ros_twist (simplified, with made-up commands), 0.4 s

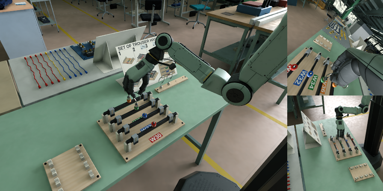R 567 97 189, 8 1 -100, 48 88 5, 15, tips 19 39 149, 27 72 150, 5 73 150, -16 73 145. Base. Camera 177 621 709, 43 -64 -63, -82 -57 2

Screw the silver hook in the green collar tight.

twist: {linear: {x: 0.006, y: 0.006, z: 0.001}, angular: {x: 0.04, y: 0.17, z: -1.27}}
gripper: {position: 0.014}
thumb: {thumb_x: 0.000, thumb_y: 0.000, thumb_z: 0.000}
index: {index_x: 0.000, index_y: 0.000, index_z: 0.000}
middle: {middle_x: 0.002, middle_y: -0.002, middle_z: 0.000}
ring: {ring_x: 0.000, ring_y: 0.000, ring_z: 0.000}
cmd_vel: {linear: {x: 0.000, y: 0.000}, angular: {z: 0.000}}
